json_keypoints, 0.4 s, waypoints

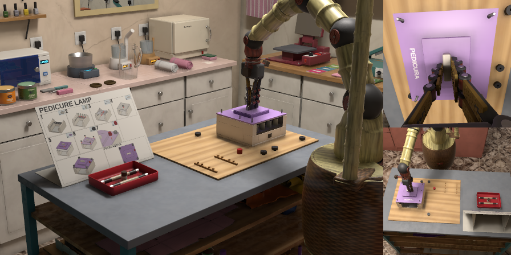R 646 -275 158, 1 -2 -100, -99 14 -1, 15. Base. Camera -692 1731 844, 61 -73 -31, -77 -64 0
{"arm": {"points": [644.8, -272.4, 277.5, 663.4, -277.0, 157.7, 628.3, -272.1, 157.3]}, "base": [0.0, 0.0, 0.000]}

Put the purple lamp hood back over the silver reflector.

{"arm": {"points": [640.5, -267.2, 275.4, 651.9, -270.4, 155.6, 632.1, -267.5, 155.3]}, "base": [0.0, 0.1, 0.000]}
